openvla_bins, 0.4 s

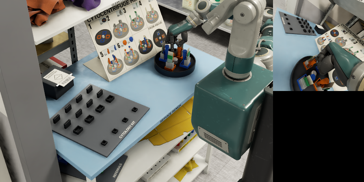R 162 -187 1775, -20 84 51, -96 -6 -28, 0, tips 21 44 81, 17 48 125, 6 43 75, -10 40 66, -23 39 60. Base. Camera 1113, 0 -77 -64

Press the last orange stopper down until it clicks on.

129 144 140 128 128 128 0 128 128 128 128 128 128 128 128 128 128 128 128 128 128 128 128 128 128
